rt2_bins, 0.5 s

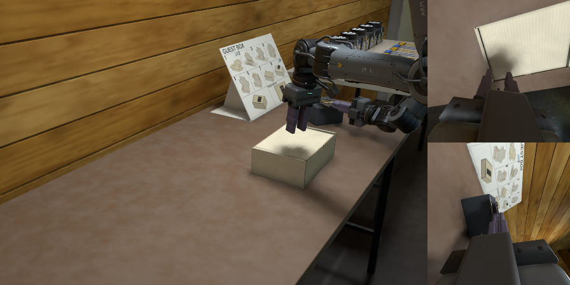R 393 -271 87, 99 -12 0, 0 0 100, 0. L 281 190 162, 10 0 -99, -26 -97 -3, 30. Base. Camera -320 1204 611, 61 -69 -39, -74 -67 1

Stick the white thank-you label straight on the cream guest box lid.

0 122 129 176 128 128 128 242 128 128 128 128 128 128 173 128 128 128
